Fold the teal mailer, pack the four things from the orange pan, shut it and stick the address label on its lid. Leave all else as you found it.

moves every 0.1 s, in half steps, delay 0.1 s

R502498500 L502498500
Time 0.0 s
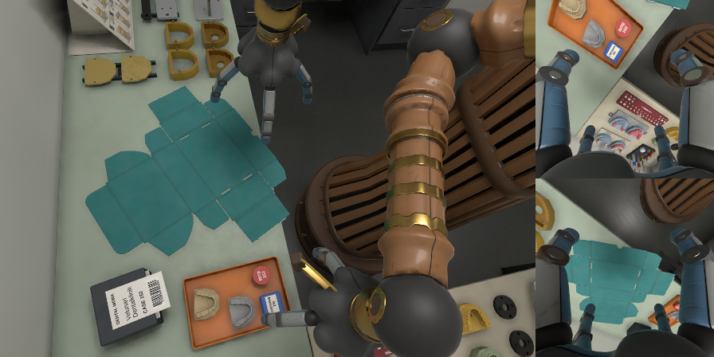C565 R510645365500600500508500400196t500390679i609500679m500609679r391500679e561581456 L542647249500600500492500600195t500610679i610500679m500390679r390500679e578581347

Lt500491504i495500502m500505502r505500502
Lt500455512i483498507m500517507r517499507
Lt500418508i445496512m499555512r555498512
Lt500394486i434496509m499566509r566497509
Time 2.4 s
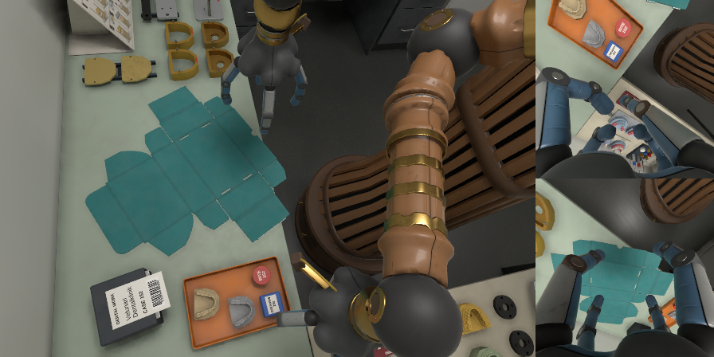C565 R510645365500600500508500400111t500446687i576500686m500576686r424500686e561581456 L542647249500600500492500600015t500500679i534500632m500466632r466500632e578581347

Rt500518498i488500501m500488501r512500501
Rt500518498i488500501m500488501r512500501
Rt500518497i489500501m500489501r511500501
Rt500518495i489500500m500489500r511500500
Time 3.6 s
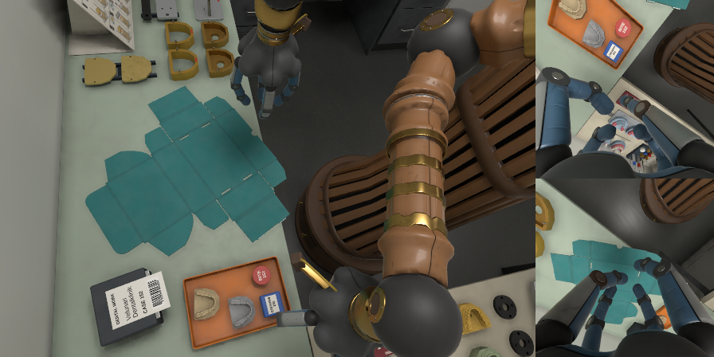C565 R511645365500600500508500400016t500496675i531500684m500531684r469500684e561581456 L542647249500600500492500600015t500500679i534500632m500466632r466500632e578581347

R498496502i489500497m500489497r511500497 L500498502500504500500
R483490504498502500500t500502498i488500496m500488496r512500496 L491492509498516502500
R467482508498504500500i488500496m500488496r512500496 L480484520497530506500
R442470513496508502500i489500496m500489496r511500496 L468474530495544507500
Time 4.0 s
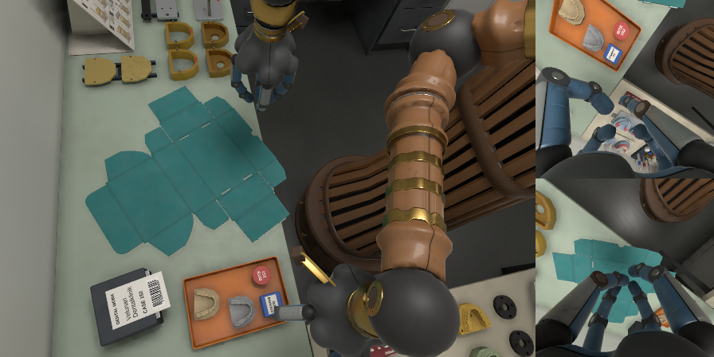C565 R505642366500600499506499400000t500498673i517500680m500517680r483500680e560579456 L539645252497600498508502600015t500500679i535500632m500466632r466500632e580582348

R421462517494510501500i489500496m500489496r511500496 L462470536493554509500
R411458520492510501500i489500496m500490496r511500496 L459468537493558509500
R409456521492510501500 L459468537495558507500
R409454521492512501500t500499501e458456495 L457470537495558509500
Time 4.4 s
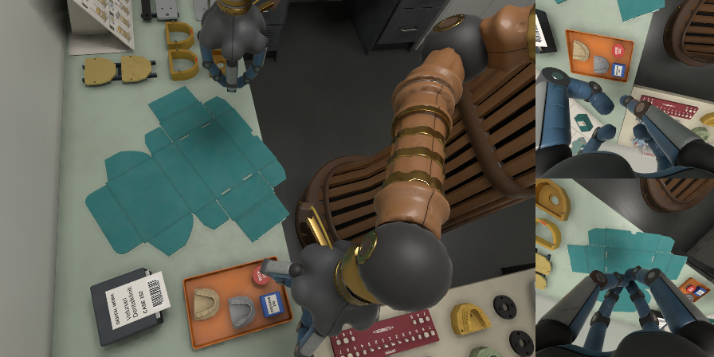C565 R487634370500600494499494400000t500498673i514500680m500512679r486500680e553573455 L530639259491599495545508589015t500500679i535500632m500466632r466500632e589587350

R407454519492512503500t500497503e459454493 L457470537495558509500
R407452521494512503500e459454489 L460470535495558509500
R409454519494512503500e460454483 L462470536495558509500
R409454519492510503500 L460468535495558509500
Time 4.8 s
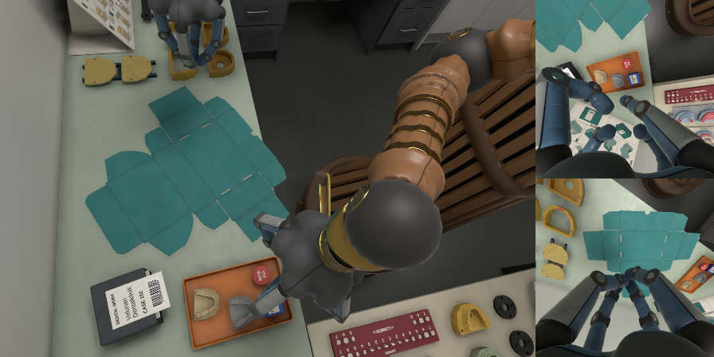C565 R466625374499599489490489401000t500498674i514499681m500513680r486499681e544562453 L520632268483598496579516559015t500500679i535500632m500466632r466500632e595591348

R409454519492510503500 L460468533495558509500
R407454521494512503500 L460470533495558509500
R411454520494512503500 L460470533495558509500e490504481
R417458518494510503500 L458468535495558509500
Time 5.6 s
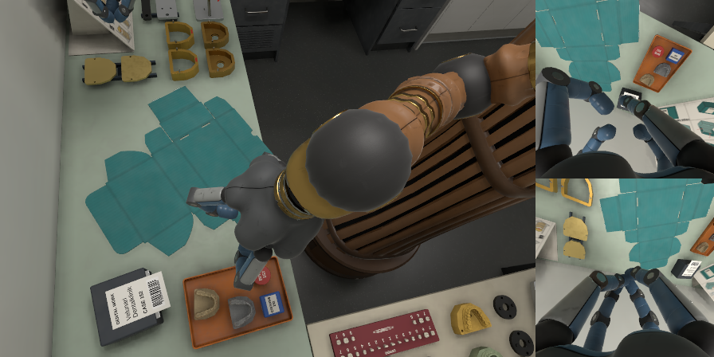C565 R432609381496598480477479405000t500498674i514499681m500513680r486499681e530543442 L499618284472596508592529473015t500500679i535500632m500466632r466500632e593594339

L458468535495558511500e463484490
R504498500500500500500 L458468535495558511500e461482485
L462470532495552509500
L473478523497538506500
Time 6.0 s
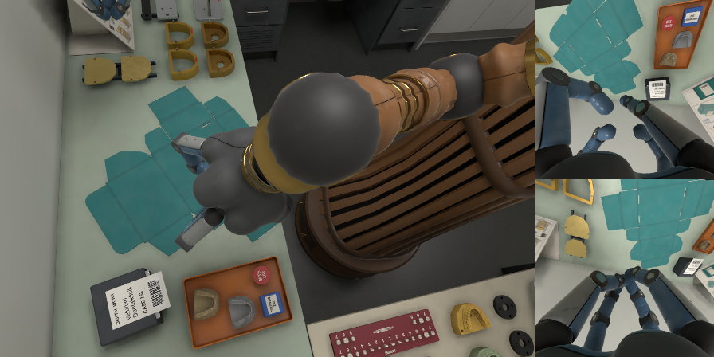C565 R432609382495598480477479405000t500498674i514499681m500513680r486499681e530543442 L490612292471594516570532436015t500500679i535500632m500466632r466500632e586591336

L484486514500524504500
L493492505500512504500
hold
L504498498
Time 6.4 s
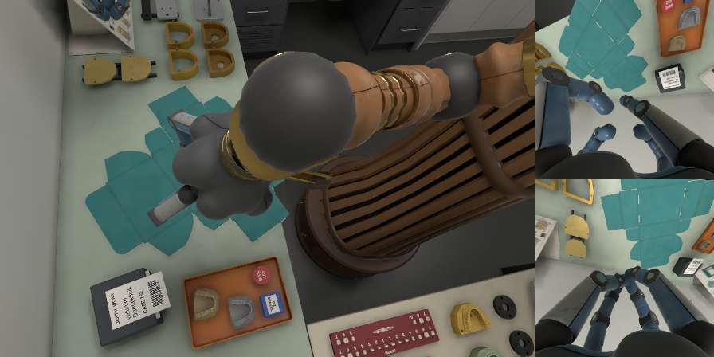C565 R432609381495598480477479405000t500498674i514499681m500513680r486499681e530543442 L487610294472594518561532428015t500500679i535500632m500466632r466500632e584590335

hold
hold
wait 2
R504498498 L504498498
hold
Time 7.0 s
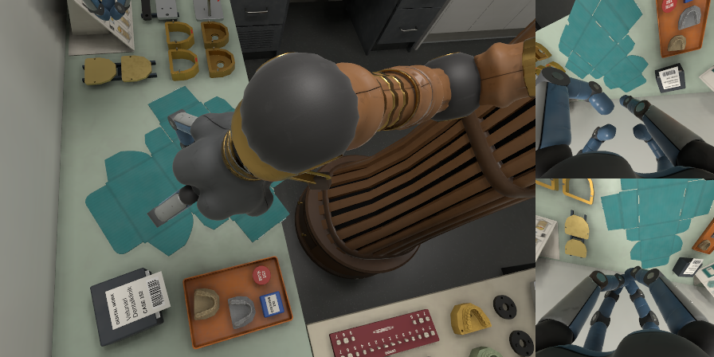C565 R432609381495598480477479405000t500498674i514499681m500513680r486499681e530543442 L487610294471594518561533428015t500500679i535500632m500466632r466500632e584590335

hold
hold
B499495504
B498484514
L504498500 B496470525
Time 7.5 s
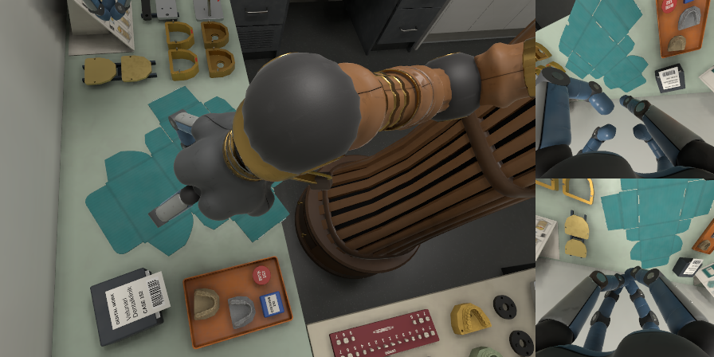C565 R432609380496598480478479405000t500498674i514499681m500513680r486499681e529543442 L488610294471594518562533429015t500500679i535500632m500466632r466500632e585590337

B495461533
B495459535
B496464530
B497475520
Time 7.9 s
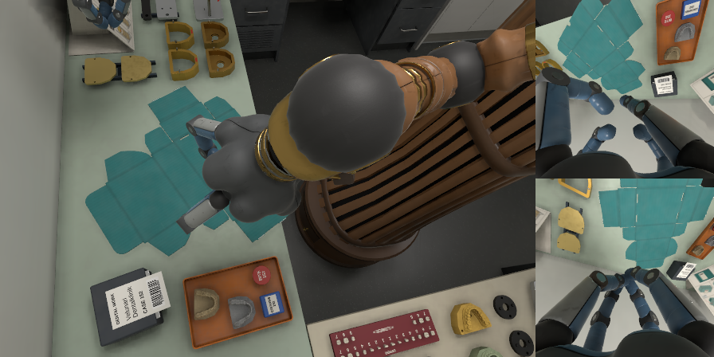C565 R432609376498598479487479403000t500498674i514499681m500513680r486499681e522543446 L497609295470594515569533435015t500500679i535500632m500466632r466500632e588591347

hold
hold
hold
hold
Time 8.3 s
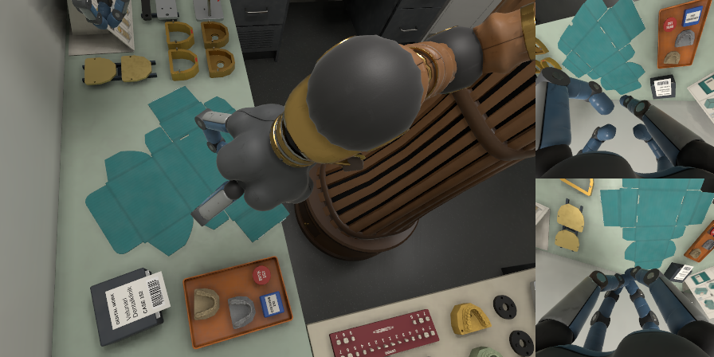C565 R431609374498598479490479403000t500498674i514499681m500513680r486499681e521543446 L498610295469594515570533437015t500500679i535500632m500466632r466500632e588590347

hold
hold
hold
hold
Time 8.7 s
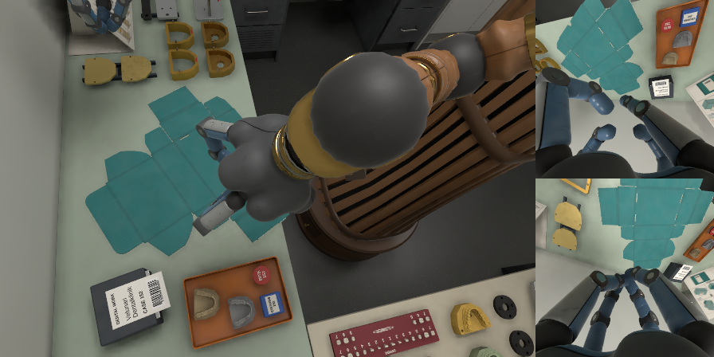C565 R432609374498598479490479403000t500498674i514499681m500513680r486499681e521543447 L498610295469594515570533437015t500500679i535500632m500466632r466500632e589591348

hold
hold
R504498497
R504504500e497500488 L504504500e494502499
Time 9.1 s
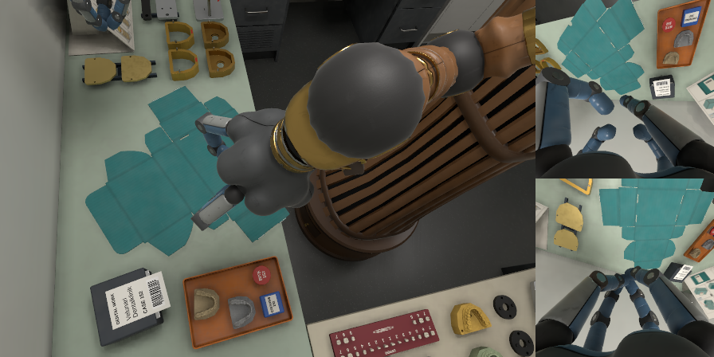C565 R432609374498598479490479403000t500498674i514499681m500513680r486499681e521543447 L498610295469594514570533437015t500500679i535500632m500466632r466500632e588591348

R504514502e497512488 L504514502e494514499
R504524502e497522488 L502526500e494524497
R504534500e497530488 L502536500e494532497
R504544498e498536486 L502544498e496538498
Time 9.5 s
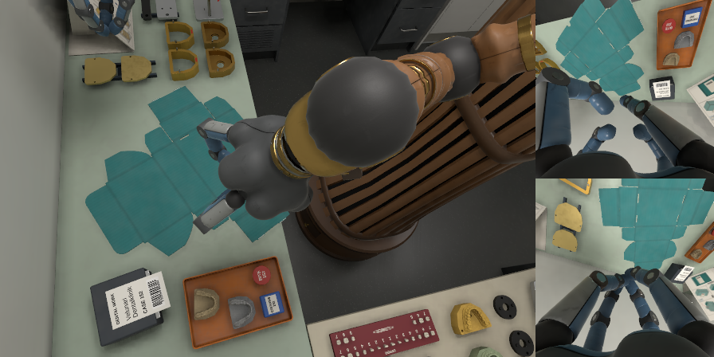C565 R432614375498598479490479403000t500498674i514499681m500513680r486499681e521549447 L498614295469594514570533437015t500500679i535500632m500466632r466500632e589596348

R504548498e498538486 L502548498e498542498
R504544498e498536486 L502546498e498540498
R504538498e497534488 L504542498e496538500
R504536498e497534488 L504538500e494536499
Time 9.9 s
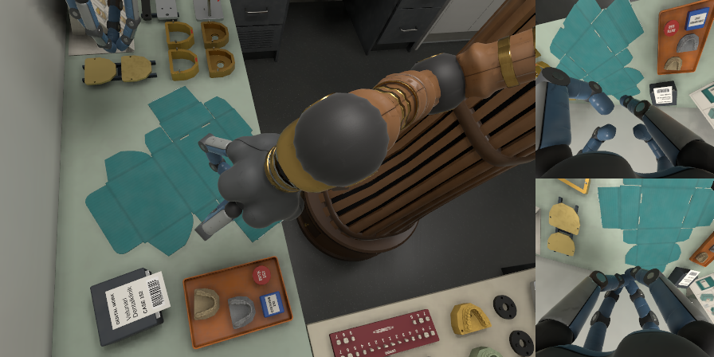C565 R432624374498598479490479403000t500498674i514499681m500513680r486499681e521558446 L498625295469594515570533437015t500500679i535500632m500466632r466500632e589606348

R504534500e497534488 L504534500e492536499
R502536500e497534488 L502536500e494536499
R502540498e498534486 L502540498e494538497
R504538498e497534488 L502540498e494536499
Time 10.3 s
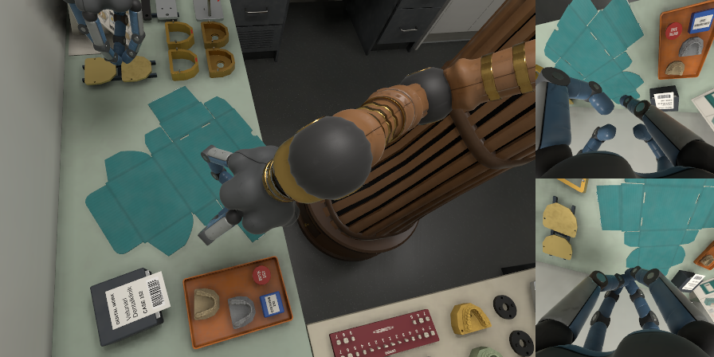C565 R432633375498598479490479403000t500498674i514499681m500513680r486499681e521567446 L498634295469594514570533437015t500500679i535500632m500466632r466500632e589615348

R504536498e497534488 L502538498e494536499
R504538500e497534488 L502538500e494536497
R504536500e497534488 L504536500e494536499
R504534498e497534488 L504536498e494536499
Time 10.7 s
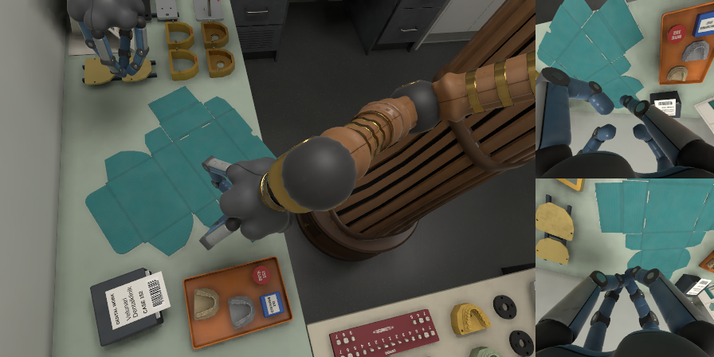C565 R432642374498598479490479403000t500498674i514499681m500513680r486499681e521576446 L498643295469594515570533437015t500500679i535500632m500466632r466500632e589623348

R504538498e497534488 L502540498e494538497
R504540498e497534488 L502540500e494538497
R502536500e497534488 L502538500e494536499
R502534500e497534488 L502536498e494536499
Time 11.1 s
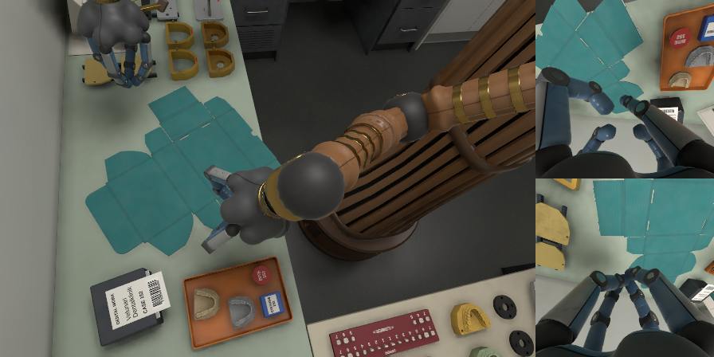C565 R432651374498598479490479403000t500498674i514499681m500513680r486499681e521585446 L498652295469594515570533437015t500500679i535500632m500466632r466500632e589632348

R504536500e497534490 L504536498e494536499
R504532498e497532490 L504532500e492534499
R502522498e495528491 L502524500e488530501
R504512500e495516489 L502514498e490518501
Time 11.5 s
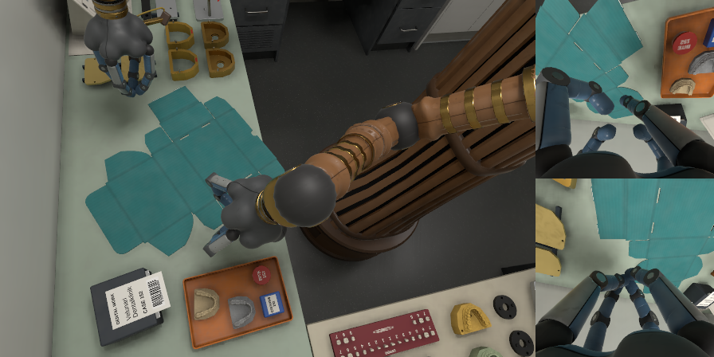C565 R432659374498598479490479403000t500498674i514499681m500513680r486499681e521593446 L498660295469594514570533437015t500500679i535500632m500466632r466500632e589641348

R504504500
hold
hold
L502500500
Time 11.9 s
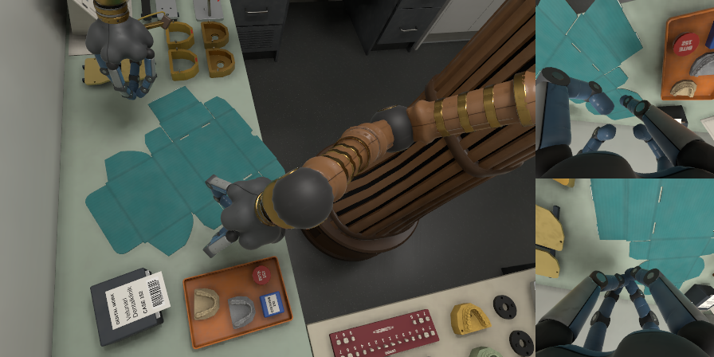C565 R432660374498598479490479403000t500498674i514499681m500513680r486499681e521594447 L498660295469594514570533437015t500500679i535500632m500466632r466500632e588641348

hold
R502506500 L502506500
R504522500 L504524498
R504544498 L504546498
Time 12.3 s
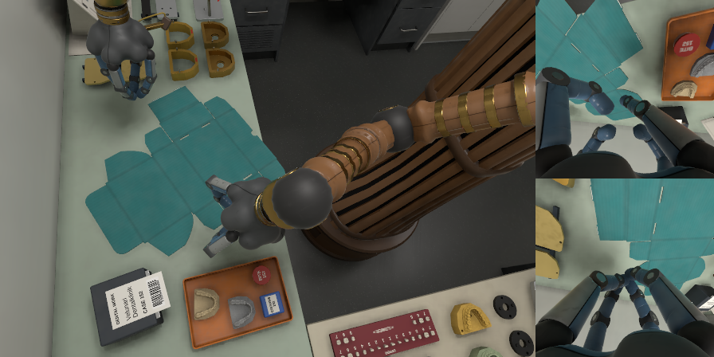C565 R432662375498598479490479403000t500498674i514499681m500513680r486499681e521595446 L498663295469594515570533437015t500500679i535500632m500466632r466500632e590642348

R504570497 L504572498
R504586497 L504588498e535524494
R506588497 L504588498e533520494
R504574498 L504572500e527516491
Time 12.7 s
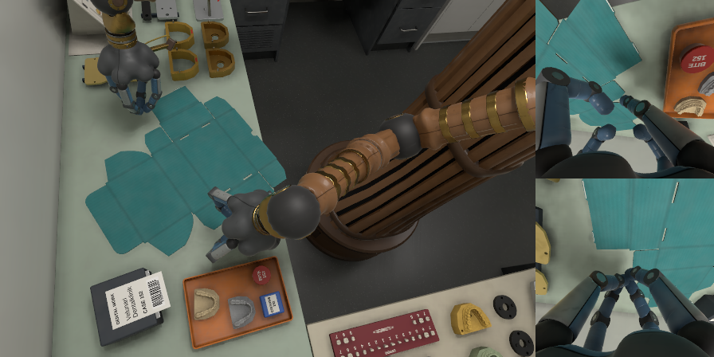C565 R432682374499598479490479403000t500498674i514499681m500513680r486499681e524600441 L498683295470594515570532437015t500500679i535500632m500466632r466500632e597647346

R504550500 L506552501e519512492
R504532500 L504534498
R504522500 L502524500
R504516500 L502516500
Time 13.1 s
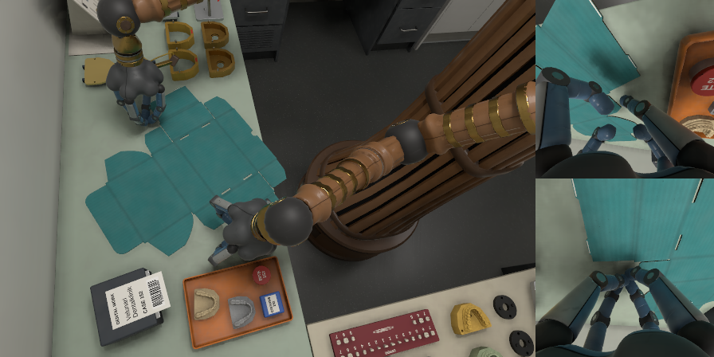C565 R432689374498598479490479403000t500498674i514499681m500513680r486499681e525602437 L499690295469594515570533437015t500500679i535500632m500466632r466500632e602650345

L502508500
Rr509501495
L502500500
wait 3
L502500502
hold
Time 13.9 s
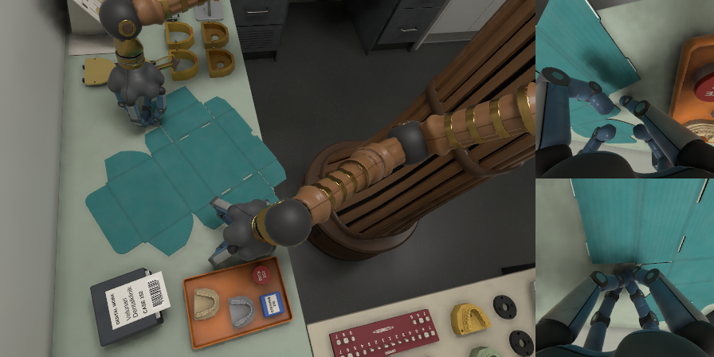C565 R432690374498598479490479403000t500498674i514499680m500513680r486499680e525603437 L499691295469594515570533437014t500499678i535500632m500466632r466500632e602650345

hold
hold
R504506500 L502504500t500502501
R504510500 L502508500
Ri486501492 L500508500
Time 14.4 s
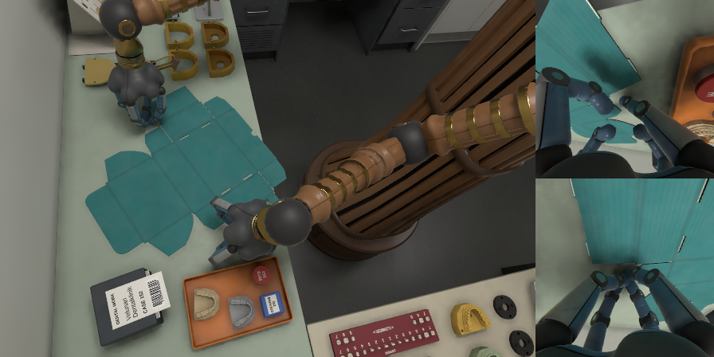C565 R432690374498598479490479403000t500498674i514500680m500513680r486500680e525602437 L499691295469594514570533437012t500498677i535500632m500466632r466500632e602650345

L500506500
Lt500505503
R504510498r514500492
R504510500 Lt500506504
R511506505 L503504504t500507504
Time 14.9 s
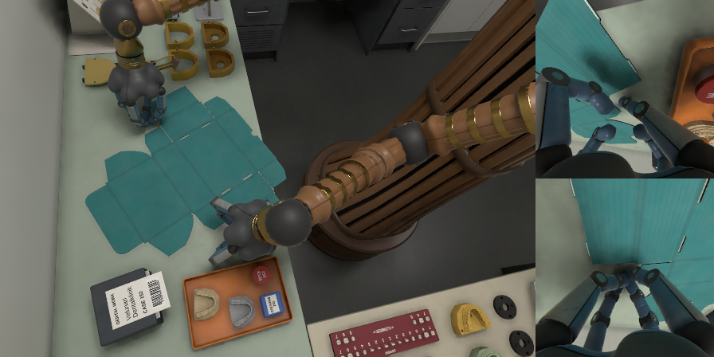C565 R432690374498598479490479403000t500499674i513500680m500513680r487500680e525602436 L499691295469594515570533437012t500497677i535500632m500466632r466500632e602650344

R523504513r514500492 L507502507t500506503
R536502522500504500500t500496503 L513500510t500508504
R545500526500508500500e521534557 L513498510t500507503
R551500526500512498500e525532557 L511498507500506500500t500508504
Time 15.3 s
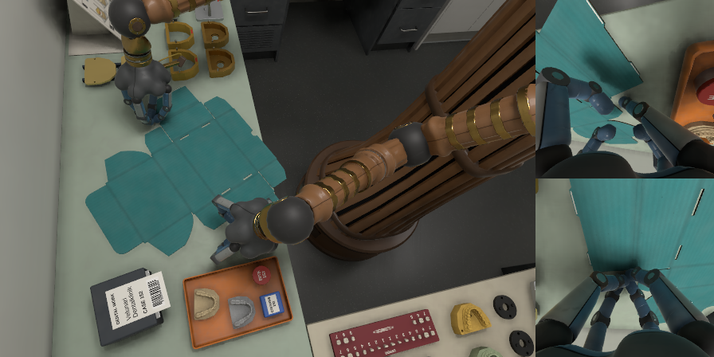C565 R438690378496598480487479403000t500499674i513500680m500513680r487500680e529609448 L500691297469594514570533437014t500499678i535500632m500466632r466500632e605651345

R553502526500514498500 L509500505502512500500t500507503
R555502525500514498500 L510502503502514500500t500506503
R555502525500514498500 L510502503500516500500
R555502525500514498500 L510502503500516498500
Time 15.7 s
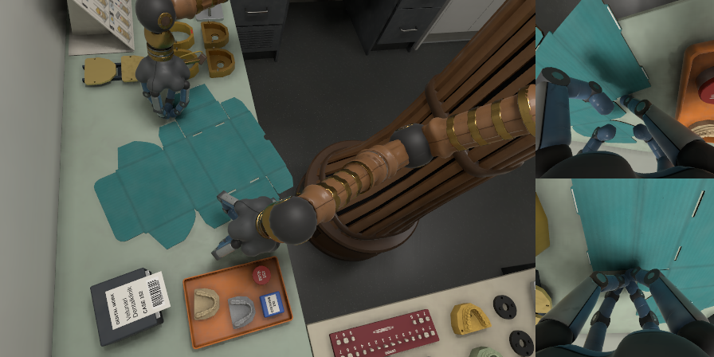C565 R449690383494598480476479405000t500499674i513501680m500513680r487500680e537618460 L502691298470594518563533430016t500501679i535500632m500466632r466500632e605652343

R555500525500514498500 L508502501500516498500
R553500524500514498500 L506502501500518500500t500504502
R553502524500514498500e538530533 L506502501500518500500e488494497
R555502525500514498500 L508504501500516500500
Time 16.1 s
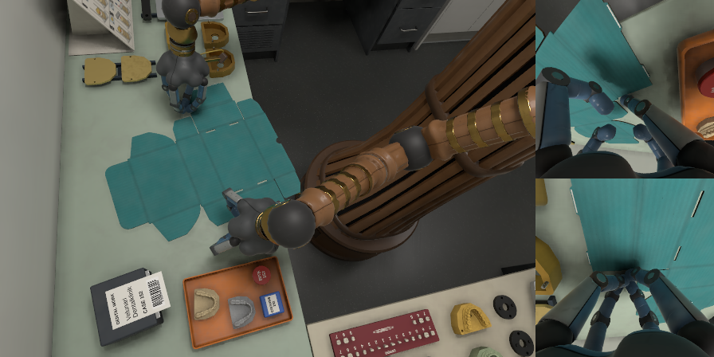C565 R460690389492598480466479408000t500499674i513501680m500513680r487500680e547627469 L503691298473594521554533422016t500501679i535500632m500466632r466500632e604651342

R553500526500514498500 L508502501500516500500
R553500524500514498500 L508502501500518500500t500503502
R553502524500516500500 L506502501500518500500
R553502524502516498500 L506502501500514500500
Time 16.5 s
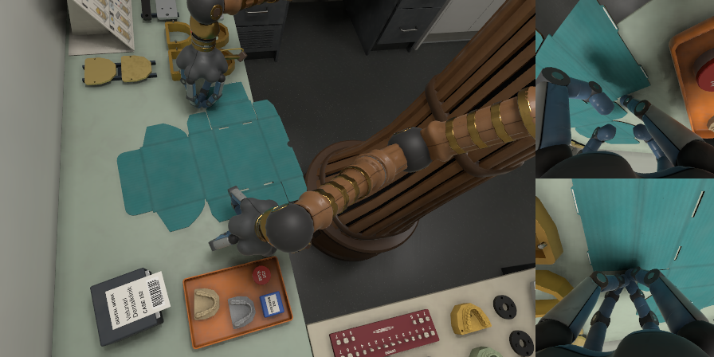C565 R473690396489598481454478414000t500499674i513501680m500513680r487500680e558635475 L504691299477594525542533415015t500501679i535500632m500466632r466500632e603651340

R551500524502514498500e541524515 L506502501500512500500
R542500519500510498500 L504502500500512500500
R529498511500506498500 L502500500502510500500t500504502
R514484504502504498500 L492492497502506500500
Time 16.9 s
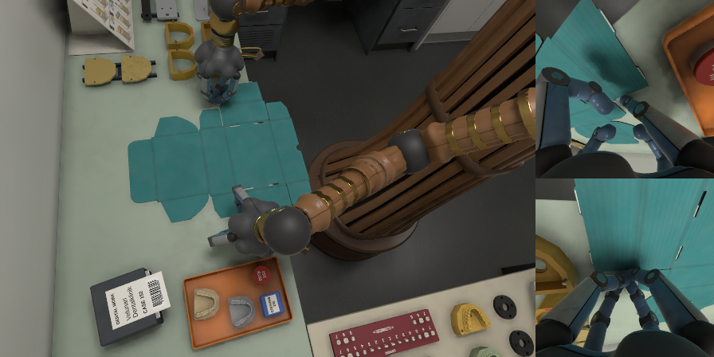C565 R480690399489598482448479417000t500499674i513500680m500513680r487500680e567640477 L504690299479594527535533413016t500501680i535500632m500466632r466500632e602651339

R504468497502502500500 L479482493502504500500
R514460482499500508500 L457480493507514507500t500500499
R534462468500500516500 L440484493514524514500t500497498e429462484
R562478455499502526500 L433490490520532518500t500497498e423454473
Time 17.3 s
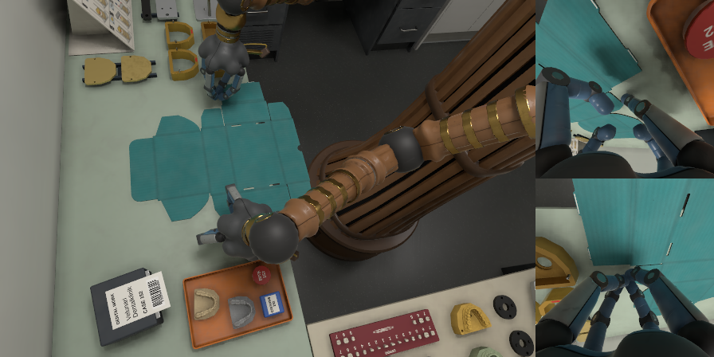C565 R483683396482597482449475418000t500499674i513500680m500513680r487500680e569642477 L495687299478591535524540412017t500502680i535500632m500466632r466500632e591645337

R581492445498504532500e590552485 L429492490521534523500t500498499e423450457
R585498444498504532500e595550481 L431494490521532523500e428450447
R579498447498502530500e586538486 L435496490520530520500e432448442
R572498450498502530500e566522500 L442502493514524516500
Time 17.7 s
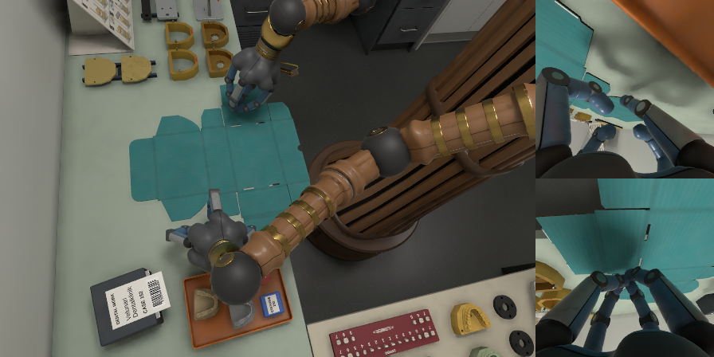C565 R500681384459589481455462419000t500499674i513500680m500513680r487500680e590653474 L479686297477580555495556417015t500500679i535500632m500466632r466500632e575634326

R570498452499502528500e525498529 L454510495509514511500
R574502452499502528500e504488537 L464516498505508509500
R581502449498502530500e508494521 L474518501
R587500444498502534500 L482516500
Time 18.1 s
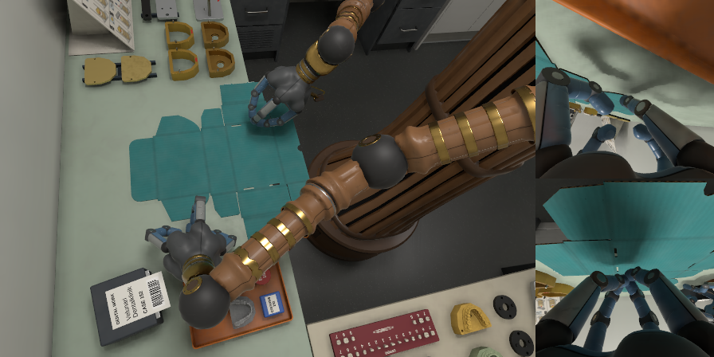C565 R515681373439577481463451421000t500499674i513500680m500513680r487500680e595652481 L470689297478576562484560421015t500500679i535500632m500466632r466500632e568627318

R590502440498502536500 L492510499500498502500
R588502440498502534500
R581502443498502532500
R575508448497504528500
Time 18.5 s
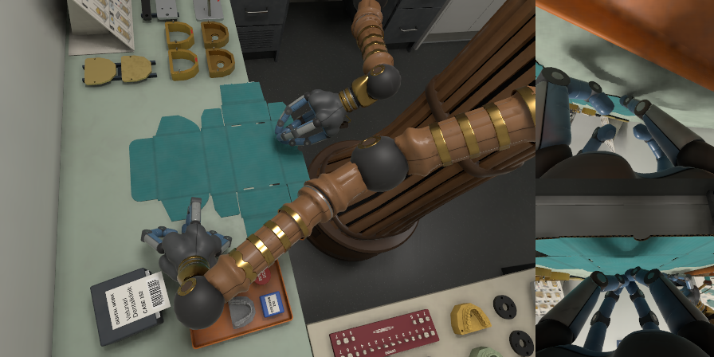C565 R533681360421558480476442422000t500499674i513500680m500513680r487500680e596653477 L469691297477575562485560421015t500500679i535500632m500466632r466500632e568627317

R557520460498502520500e490510463
R540530470501500510500e471502470
R524530481e473498477
R513522490e484498486
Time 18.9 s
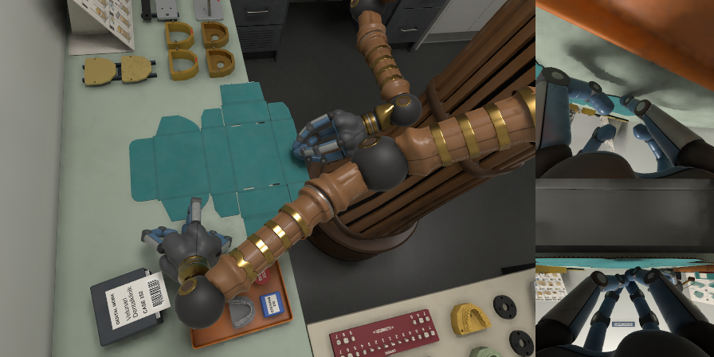C565 R543686353415550481481439423000t500499674i513500680m500513680r487500680e593655470 L469691297477575561485560421015t500500679i535500632m500466632r466500632e568627317

R506510497e493498495
Re496500500
hold
hold
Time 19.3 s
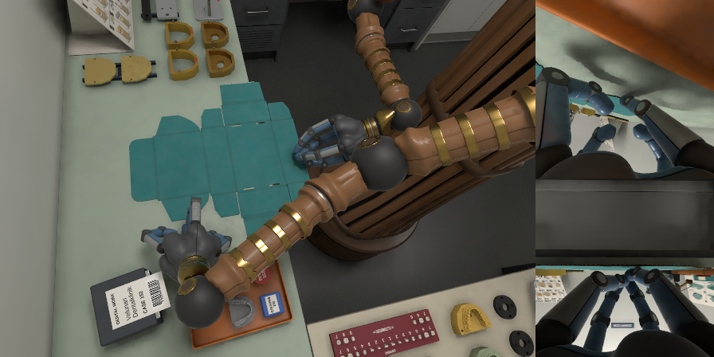C565 R543687353416550481481439423000t500499674i513500680m500513680r487500680e591655469 L469691297477575561485560421015t500500679i535500632m500466632r466500632e568627317

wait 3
R502500502 L502496502
hold
hold
R502500500
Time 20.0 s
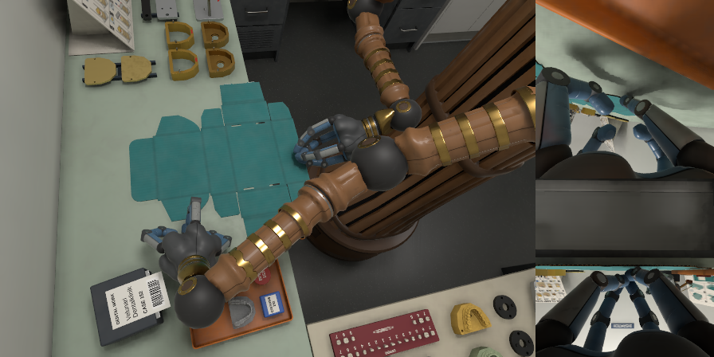C565 R543688353416550481481439423000t500499674i513500680m500513680r487500680e591654469 L469691297477575561485560421015t500500679i535500632m500466632r466500632e568627317

R502512498e486496496 L502498500
R502524496e473492493 L500498500
R500526496e481496492 L498498498
R500522498 L500498500
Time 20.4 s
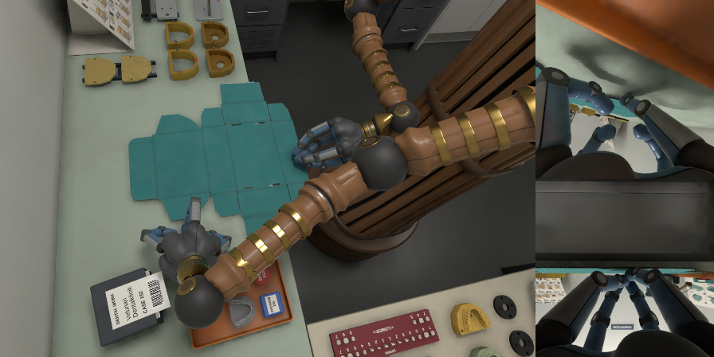C565 R543692352416550481481439423000t500499674i513500680m500513680r487500680e588654468 L469691296477575561485560421015t500500679i535500632m500466632r466500632e567626317

L499496512
R502502500 L497496526
L496496538
L493496541
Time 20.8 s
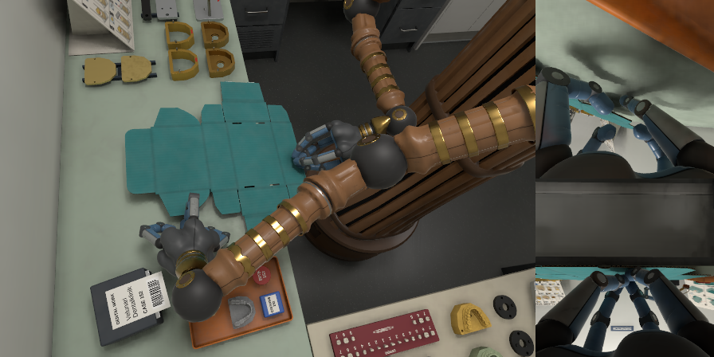C565 R543693352416550481481439423000t500499674i513500680m500513680r487500680e588654468 L468690301477575561485559421015t500500679i535500632m500466632r466500632e568627320

L494496536
R502496502 L497498522
R498484500 L501498510
R488472497
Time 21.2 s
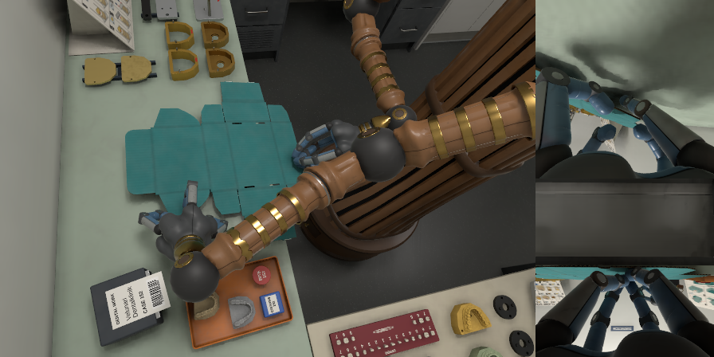C565 R543692352416550481481439423000t500499674i513500680m500513680r487500680e588654468 L466690306477575561485559421015t500500679i535500632m500466632r466500632e568628323

R473470493
R455472489
R433482484
R418494480e504506482
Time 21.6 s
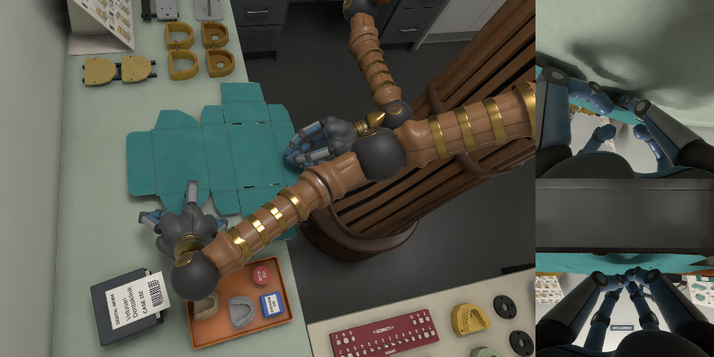C565 R532687349416550481481439423000t500499674i513500680m500513680r487500680e587654466 L466690307477575561485559421015t500500679i535500632m500466632r466500632e568628323

R416500480498500502500 Lt500499500
R422500481498500502500
R439506485
R461512491 L502496500
